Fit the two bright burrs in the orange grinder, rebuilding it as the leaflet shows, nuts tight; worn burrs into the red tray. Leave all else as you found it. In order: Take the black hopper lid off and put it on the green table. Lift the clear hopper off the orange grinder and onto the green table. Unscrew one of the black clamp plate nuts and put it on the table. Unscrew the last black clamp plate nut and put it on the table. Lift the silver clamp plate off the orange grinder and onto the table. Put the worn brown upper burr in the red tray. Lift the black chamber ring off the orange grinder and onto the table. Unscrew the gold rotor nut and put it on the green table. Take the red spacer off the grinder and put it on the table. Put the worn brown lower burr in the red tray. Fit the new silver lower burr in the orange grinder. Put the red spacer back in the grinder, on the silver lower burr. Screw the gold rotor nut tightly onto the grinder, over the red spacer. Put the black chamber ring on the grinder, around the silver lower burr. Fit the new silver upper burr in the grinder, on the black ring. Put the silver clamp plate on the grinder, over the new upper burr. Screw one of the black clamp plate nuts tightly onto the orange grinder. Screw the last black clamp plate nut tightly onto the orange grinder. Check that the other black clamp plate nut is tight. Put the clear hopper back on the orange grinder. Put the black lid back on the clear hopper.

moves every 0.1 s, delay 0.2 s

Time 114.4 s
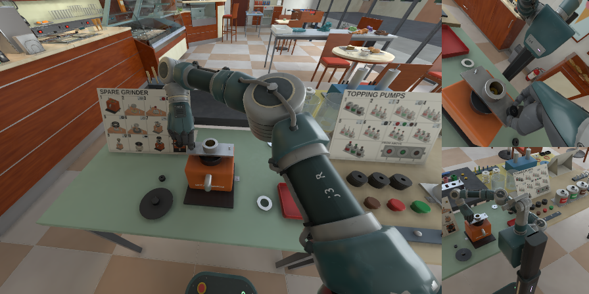C546 R476587340500600500530500404010t516529624i515564625m507545563r490543556l478542551e519530305 E506546

R501500499500484499500e487494493
R501500500501491499500
hold
hold
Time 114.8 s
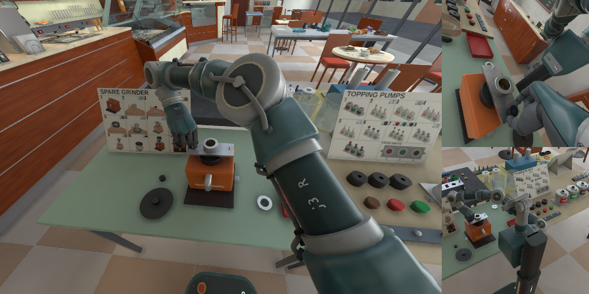C546 R477587340499600499555500417010t515529624i515564625m507545563r490543556l478542551e514527303 E506546

R501500499500501500500t501515495i502485495
R500500499500504500500t501507498i501493498
R500500499500513500500t501500500i500501500
R500499499500523500500t500499500e513513509
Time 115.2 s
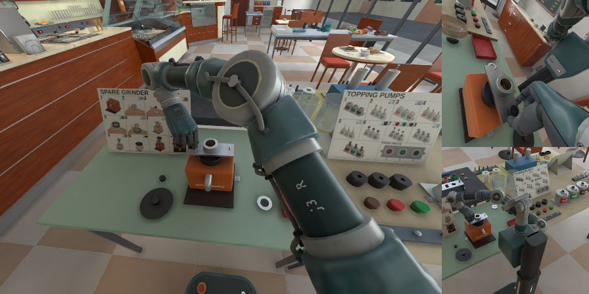C546 R477587340500600500558500418010t514529624i515564625m507545563r490543556l478542551e514526302 E506546

R500500499500538500500t500498500i500501500e529518514
R501500499500550500500t500498500i500502500e545520518
R501499499500557500500t500496500i500503500e558520517
R501499499501558500500t501495500i500506500m500499505r500498504l501498503e566521513
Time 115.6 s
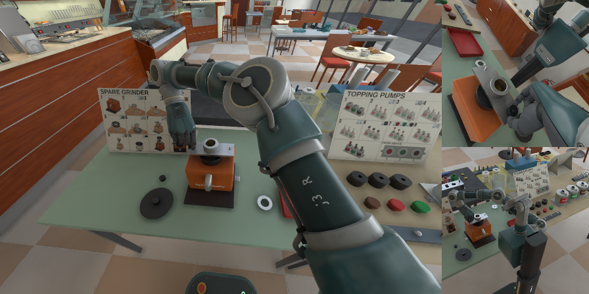C546 R477587340500600500521500402013t514527624i515567625m507545563r490543556l478542551e525531307 E506546

R501499498501558500500t501495500i500504500m500498507r500499503l500499503e569519507
R500499498500559500500m499499508r500498507l501498505e567517501
R499498498500559501500m499500506r500500504l500499503
R499499499501559501500m499500505r500499503
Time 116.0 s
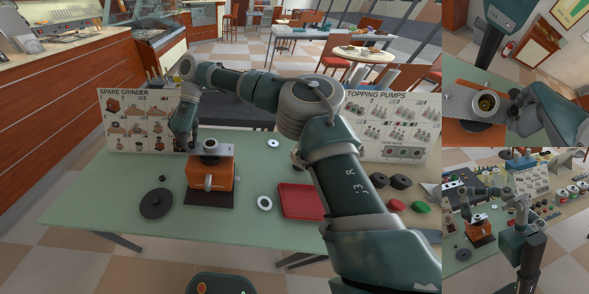C546 R477587340501600500444501417020t515522624i515572625m507544568r490542559l478541554e551538310 E506546

R499499498501558500500m500500502r500500502l500500502e547475482
R499500498501557500500m500500502r500500502
R499500498501552501500r500500502e516452478
R499500499501547501500r500500502l500500502
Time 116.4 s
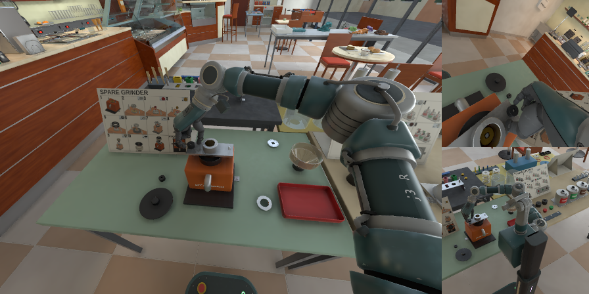C546 R476587340501600500401501485021t515522624i515572625m506543573r490541563l478540557e569530304 E506546

R500501499501544500500e480434472
R499501499501543499500r500499501
R499500498501542499500r500499501l501499501e434426458
R500500499501541500500
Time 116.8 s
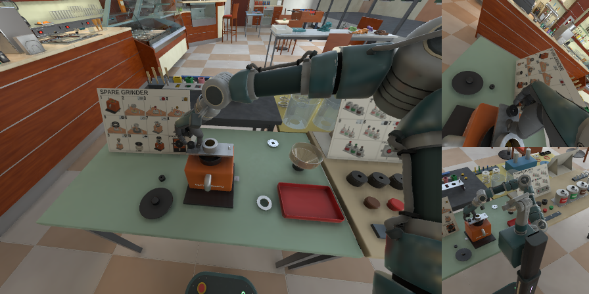C546 R476587340500600500413500549021t515522624i515572625m506543574r490541565l478540559e562504293 E506546

R502500500501540500500e425458457
R502500500500539500500e443479470
R501500501500542500500e461494485
R500500500500549499500e474504500
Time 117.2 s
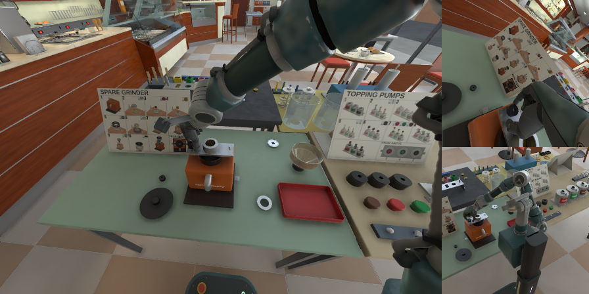C546 R477586341500600500453500588021t515522624i515572625m506543574r490540566l479539560e535485277 E506546

R498499499501555499500e483515515
R498499498501558499500e488524528
R498500498501558499500e490534536
R498500498500558500500e491542541
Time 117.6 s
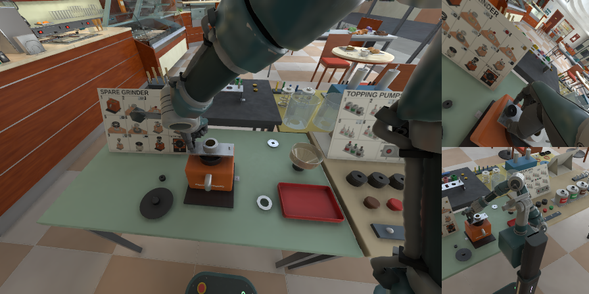C546 R477586341500600500521500598021t515522624i515572625m506543574r490540566l479539560e526490280 E506546

R498500498499558500500e491550542
R498500498499558500500e491556540
R499500497499553500500e492557535
R500500497499543500500e495548526
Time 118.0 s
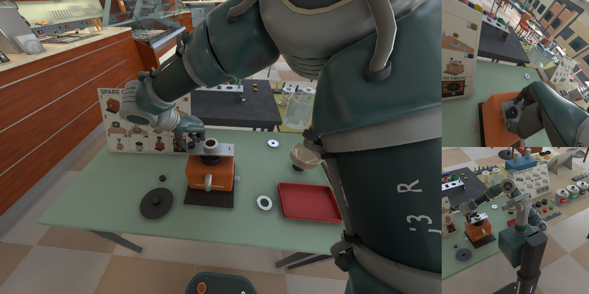C546 R477586341499600501586500552021t515522624i515572625m506543574r490540566l479539560e523508296 E506546

R501500497499531500500e496535517
R500500498499520500500
R500500498499511500500e498515506
hold
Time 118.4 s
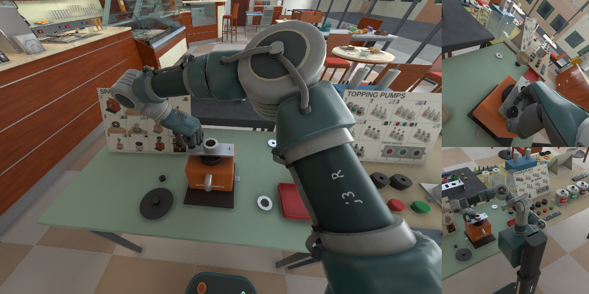C546 R477586340500600501600500499021t515522624i515572625m506543574r490540566l479539560e521522303 E506546

R501501499500501500500
hold
hold
Rt500504500i500496500
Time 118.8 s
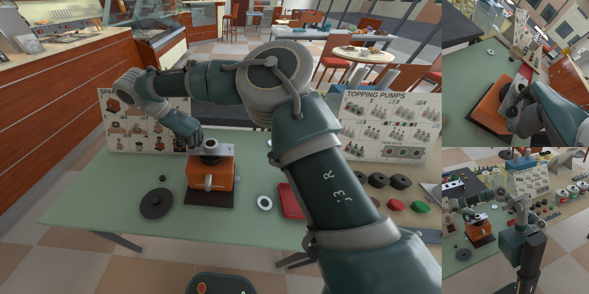C546 R477586340500600500600500492021t515522624i515572625m506543574r490540566l479539560e521524304 E506546

Rt500509500i500490500
Rt500511500i500489500
Rt500509500i500491500
Rt501502500i501497499r500500499l500500499
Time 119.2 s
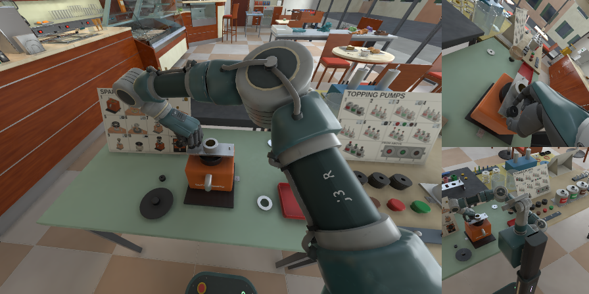C546 R477586340500600500600500492012t515528624i515566626m506543574r490540566l479539560e521524304 E506546

Rt502508497i502490496m500500497r500500497l500500498
Rt502515495i503484494l501500497
Rt502516495m500500497r500500497
R500499499500495500500t502517495i502483495m500500497r500500497l501501497
R500499499500484500500m500500497r500500497e510505505
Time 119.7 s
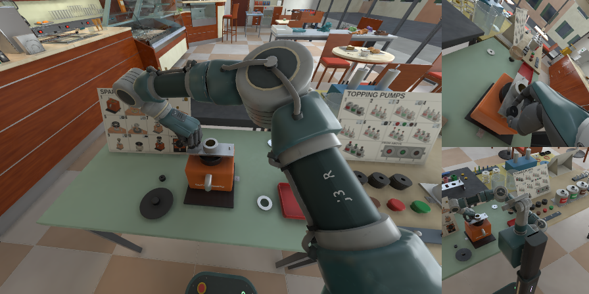C546 R477586340500600500600500493010t515529624i516564625m506544572r490540564l479539558e521524304 E506546

R500499499500470500500m500500497r500500497l500500498e522513510
R501500499500455500500m500500497r500500497l500500498e532512511
R501500499500446500500
R500499499500443500500m500500497r500501497l500501498e543499504
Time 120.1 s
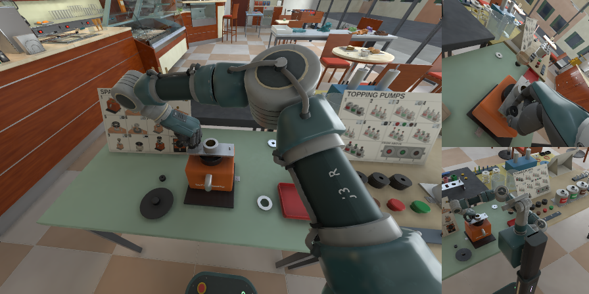C546 R477586340500600500598500522009t516529624i515564625m506544568r491540560l479539555e529527307 E506546

R500499499500442501500e548505504
R500500499500442501500t500517495m500500497l500501498
R500500499500442501500
R500500499500442500500t499517495m500501498r499501499l500501499e554507494
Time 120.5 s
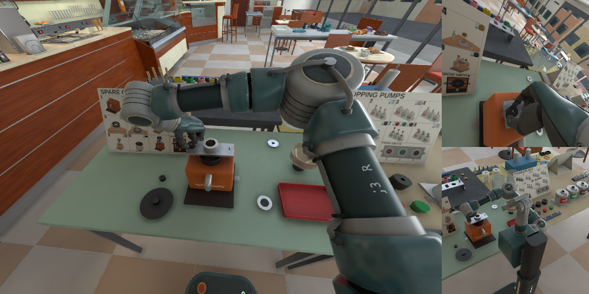C546 R477587340500600500551500586010t516529624i515564625m506544565r491541557l479540553e548528308 E506546

R500500499499443500500
R500500498500444500500
R500500498499446501500i503483494r500502499
R500500499499449501500e530520494
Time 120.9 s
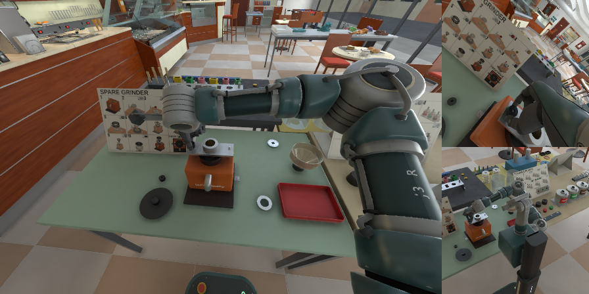C546 R477586340501600500473500596010t516530624i515564625m506545563r490541556l478541551e567532306 E506546

R499500499499452501500
R499499499499454501500
R499499499499454501500e501527504
R499499499499452501500e491525507
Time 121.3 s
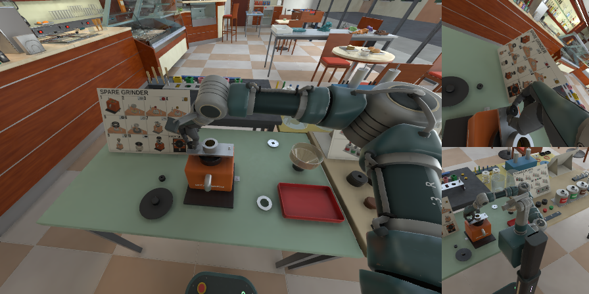C546 R477586340501600501417500555009t516530624i516565625m506545563r490543556l478541551e576541304 E506546

R499500499499450500500
R498500500500448500500
R498500499500445500500
R499500499500442500500
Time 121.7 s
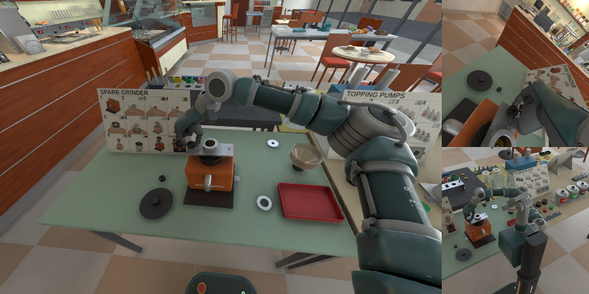C546 R477586340500600500400500491009t514530624i516565625m506545563r490543556l478541551e568551308 E506546

R499500499500441500500
R498500499500441500500
R498500498500442499500
R499500498500444499500e441464496
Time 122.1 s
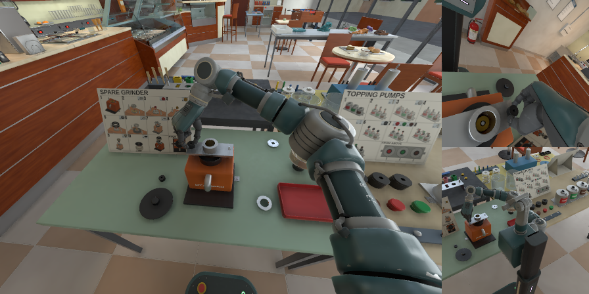C546 R477587340499600500438500422009t514530624i516565625m506545563r490543556l478541551e547554312 E506546

R499500498500452498500e449448490
R500499499501461499500e456446485
R500500499501465499500e458459482
R501499500501467499500e461467480
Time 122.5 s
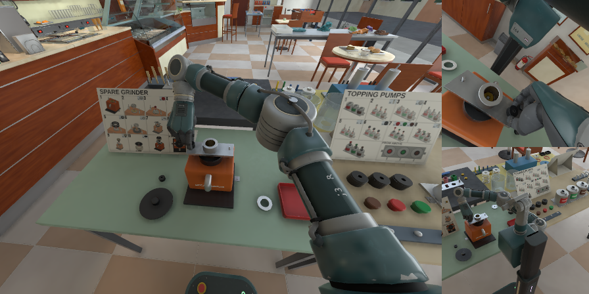C546 R476587340500600499506499400010t515529624i516563625m506545563r490543556l478541551e527537309 E506546

R501499499501469499500e467477483
R501499500500476500500t502517495
R501500499500484500500e489495494
R501500499500492500500
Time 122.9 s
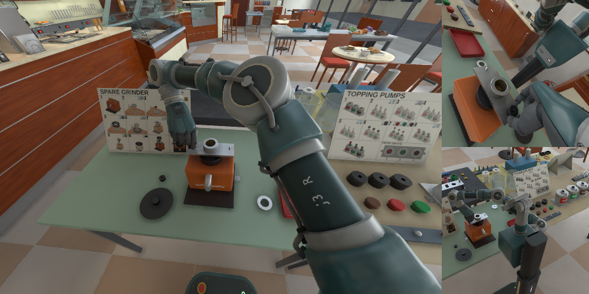C546 R477586340500600500549500413010t514529624i516563625m506545563r490543556l478541551e515526303 E506546

hold
R501500499500499500500
hold
hold
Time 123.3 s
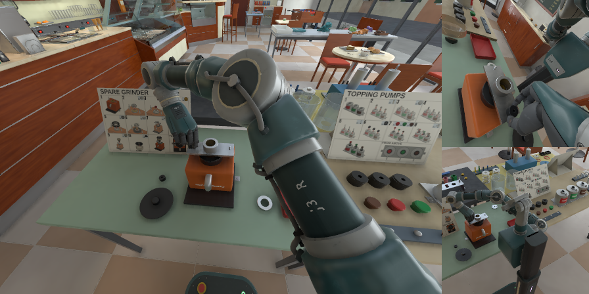C546 R477586340500600500558500418010t515529624i516563625m506545563r490543556l478541551e513525302 E506546

hold
R500498499
R500496499t503517495
R501495499e497497498
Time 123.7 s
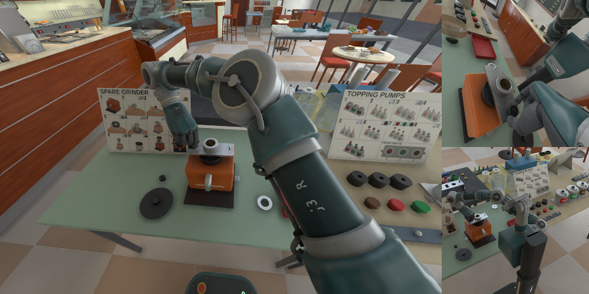C546 R477586340500600500558500419010t515529624i516564625m506545563r490543556l478541551e513526302 E506546

R501495499e496495496
R500496499
hold
hold
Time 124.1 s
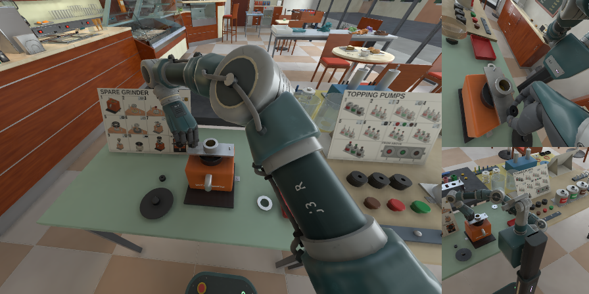C546 R477585340500600500558500419010t515529624i516563625m506545563r490543556l478541551e512524301 E506546

hold
hold
R501500498e500498501
Re500495502
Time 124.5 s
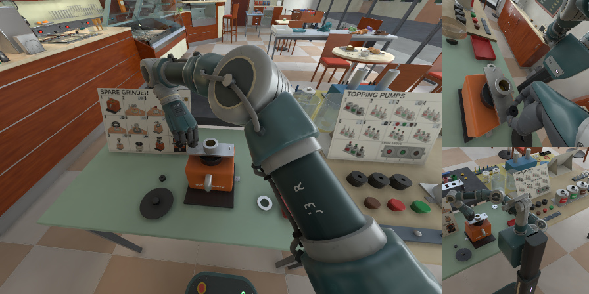C546 R477584340500600500558500419010t516529624i516563625m506545563r490543556l478541551e512524301 E506546

R501500499e500493502
Re499493503
Re499491504
Re500490504
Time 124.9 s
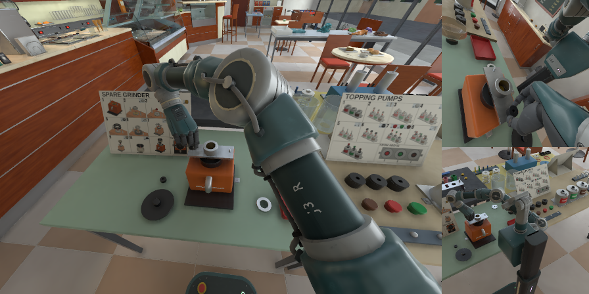C546 R477589340500600500558500419010t516529624i516563625m506545563r490543556l478541551e512526301 E506546

Re500491504
Re500492504
Re500493503
R500499498e500494503
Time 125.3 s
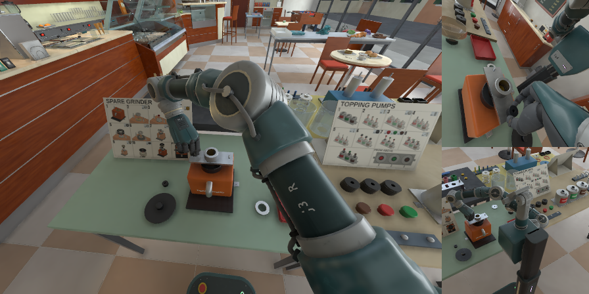C546 R477598340500600500558500419010t516529624i516563625m506545563r490543556l478541551e512530303 E506546

Re500495502
hold
Re500499501
hold
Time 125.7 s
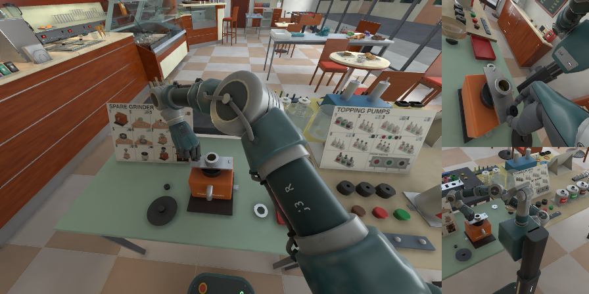C546 R477604340500600500558500419010t516529624i516563625m506545563r490543556l478541551e512533304 E506546

hold
hold
Rt502518494i501484495
hold
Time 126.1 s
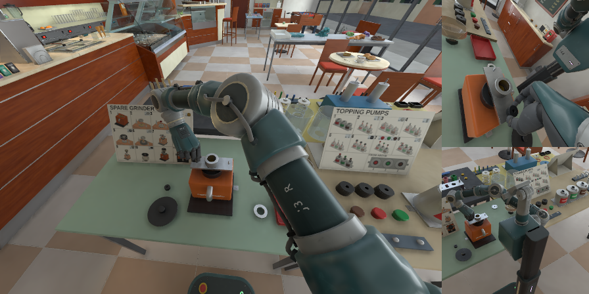C546 R477605340500600500558500419010t516529624i516563625m506545563r490543556l478541551e512533304 E506546

R501495499
R501487499e504499501
R501479500501502500500e507498502
R504476503501505500500e509499503
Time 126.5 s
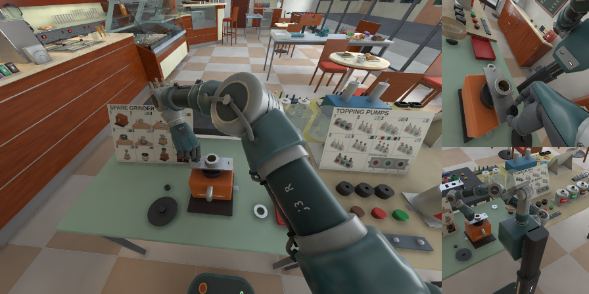C546 R477602340500600500558500419009t517530624i515564625m506545563r490543556l478541551e513533304 E506546

R507479506500510500500t500516495i503483494e510505505
R509489508500516500500e513514509
R510499510500519500500e514519509
R511503511500520500500e513519508
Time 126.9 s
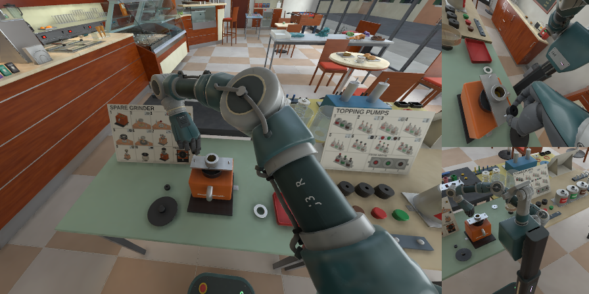C546 R479595343500600500547500412009t517530624i515564625m506545563r490543556l478541551e518534306 E506546

R510503510500520500500e511516506
R508503507500518500500e511515505
R507504506500517500500e511514504
R507504506500516500500e511515504
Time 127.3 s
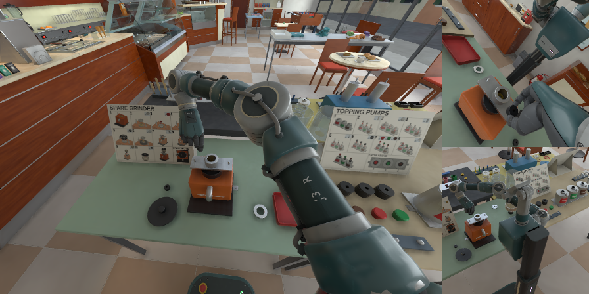C546 R483596347500600500521500402010t517530624i515564625m506545563r490543556l478541551e523540309 E506546

R507504506500516500500e512513503
R507504506500516500500e511512503
R507504506501516500500e513512504
R506505505501516500500e515512503
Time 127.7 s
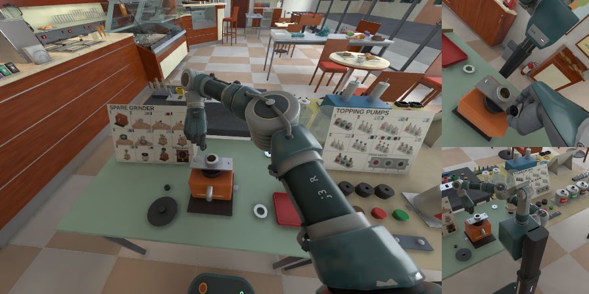C546 R486598350500600500498500400010t517530624i515564625m506545563r490543556l478541551e529545310 E506546

R506506505500516500500t499516495e513512502
R506506505500516500500
R505506505500516500500
R505505505501516500500
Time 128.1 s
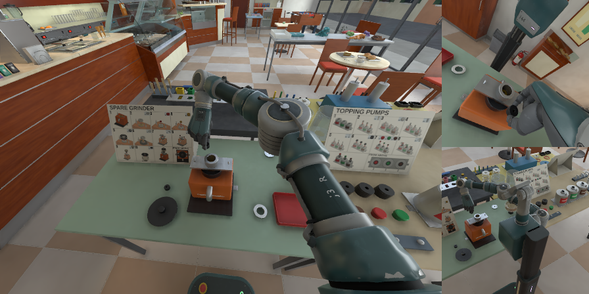C546 R488601353500600500475500403010t516530624i515564625m506545563r490543556l478541551e535549312 E506546

R506506505500516500500
R506507505500516501500
R505507505500517501500
R505507504501516500500
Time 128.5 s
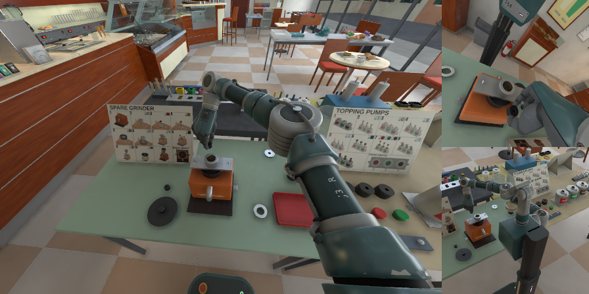C546 R491603356500600500453500412010t515530624i515564625m506545563r490543556l478541551e542551312 E506546

R505507504500516500500
R505508505500516500500
R505508505500516500500
R505507505501516500500
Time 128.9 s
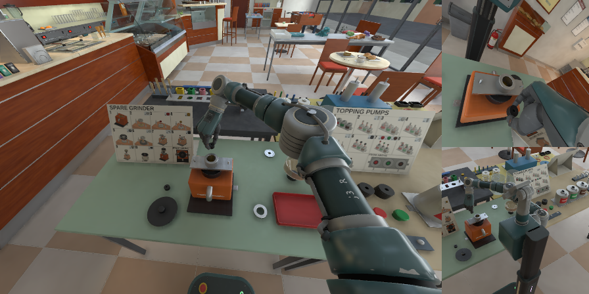C546 R493607358500600500434500425010t515530624i515564625m506545563r490543556l478541551e549553312 E506546

R505507505501516500500
R505507505500516500500
R504508504500516500500
R504508504500517500500
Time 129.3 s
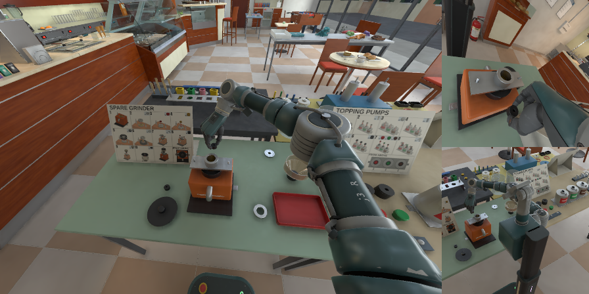C546 R496610361500600500419500441010t515530624i515564625m506545563r490543556l478541551e556555311 E506546

R505508505500516500500
R505507505500516500500
R504507505501516500500
R504507505501516500500
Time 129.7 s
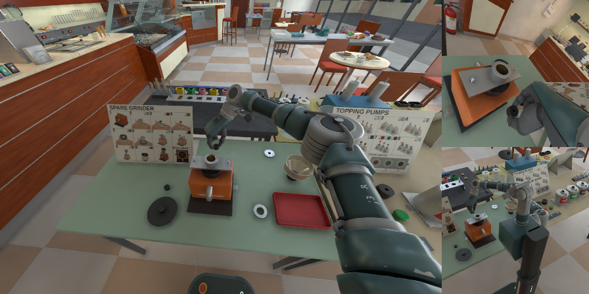C546 R498613363500600500408500462010t515530624i515564625m506545563r490543556l478541551e563557309 E506546

R504508505500516500500
R504508505500516501500
R505507505500516500500e512500496
R505507505500516500500e511498496
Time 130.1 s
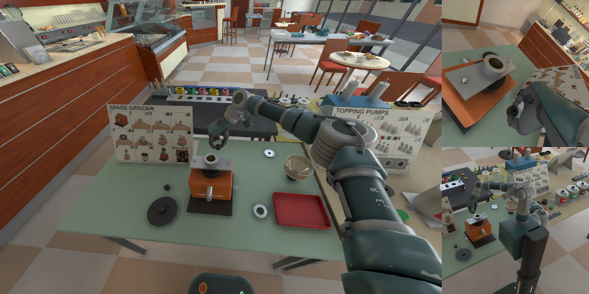C546 R500616366500600500401500484010t515530624i515564625m506545563r490543556l478541551e569558308 E506546

R505507505501517500500
R504507504501516500500
R505508505500516500500
R504507505500516500500
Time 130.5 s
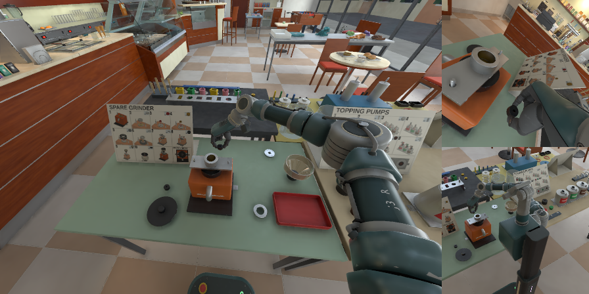C546 R502619368500600500400500505010t515530624i515564625m506545563r490543556l478541551e573556306 E506546

R505508505500516500500
R505508505501516500500
R505508506500516500500e503494499
R505508506500516500500
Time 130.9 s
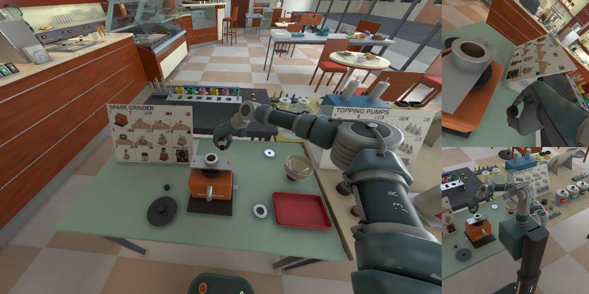C546 R505623371500600500404500530010t515530624i515564625m506545563r490543556l478541551e578556304 E506546

R505508506500516499500
R505508505500517499500
R505507505501517500500
R505509505501516500500
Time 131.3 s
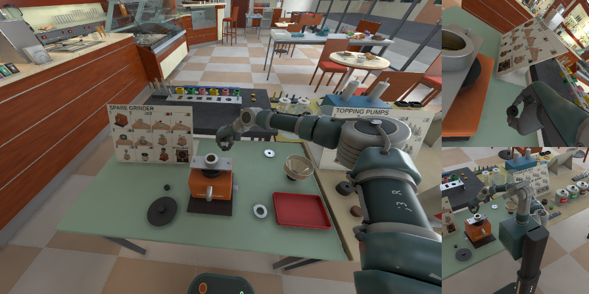C546 R507627374500600500414500551010t515530624i515564625m506545563r490543556l478541551e578552304 E506546

R506509506500516500500
R505509507500516500500e490488504
R506509507500516500500e488485504
R505509506500516499500e490491503
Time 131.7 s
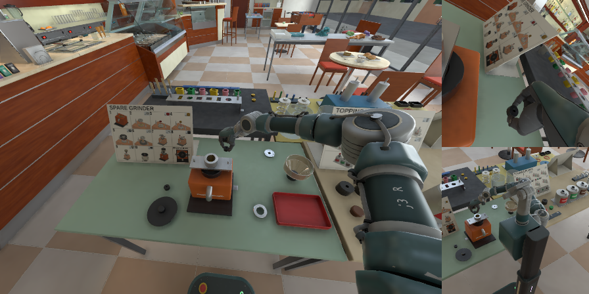C546 R510630377499600500428499569010t515530624i515564625m506545563r490543556l478541551e577548304 E506546

R506509506500516499500e491498504
R506510506500516500500e492502504
R507511507500516500500e494506503
R506512507500516500500e497512502
